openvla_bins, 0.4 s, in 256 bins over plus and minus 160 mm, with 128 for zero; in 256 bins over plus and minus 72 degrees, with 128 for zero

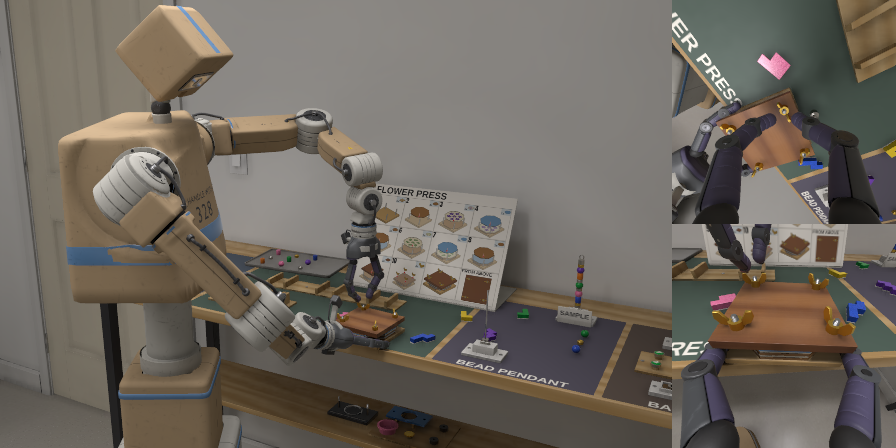R 53 261 1670, 53 16 83, 82 14 -55, 118, tips 0 -68 146, 0 67 147. L 66 170 1745, 0 97 26, 82 -15 55, 17, tips 0 17 146, 0 -17 147. Base. Camera 692, -1 -97 -26

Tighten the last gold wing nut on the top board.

128 128 128 128 128 128 207 128 128 128 128 128 128 129 142 132 128 133 129 14 128 125 127 128 135 126 128 128 128
